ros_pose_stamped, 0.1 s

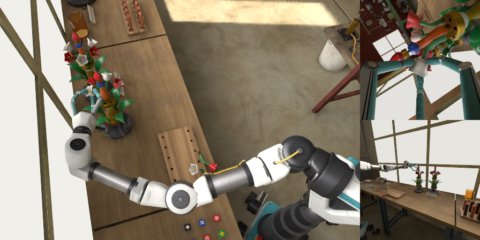R 229 -948 367, -72 -64 -27, 67 -54 -51, 25, tips 0 -19 199, 17 10 199, -16 9 199. Base. Camera 535 -295 1289, -40 -29 -87, -60 80 1
pose: {position: {x: 0.2290, y: -0.9478, z: 0.3668}, orientation: {x: 0.640, y: 0.477, z: -0.601, w: 0.051}}
gripper: {position: 0.0255}
thumb: {thumb_x: 0.0000, thumb_y: -0.0190, thumb_z: 0.1985}
index: {index_x: 0.0175, index_y: 0.0099, index_z: 0.1989}
middle: {middle_x: -0.0158, middle_y: 0.0094, middle_z: 0.1989}
base: {forward: 0.0000, left: 0.0000, turn_left: 0.000}

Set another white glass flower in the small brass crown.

pose: {position: {x: 0.2337, y: -0.9888, z: 0.3486}, orientation: {x: 0.564, y: 0.458, z: -0.685, w: 0.050}}
gripper: {position: 0.0108}
thumb: {thumb_x: 0.0000, thumb_y: -0.0082, thumb_z: 0.1955}
index: {index_x: -0.0004, index_y: 0.0007, index_z: 0.1921}
middle: {middle_x: -0.0006, middle_y: 0.0008, middle_z: 0.1930}
base: {forward: 0.0001, left: 0.0000, turn_left: 0.000}
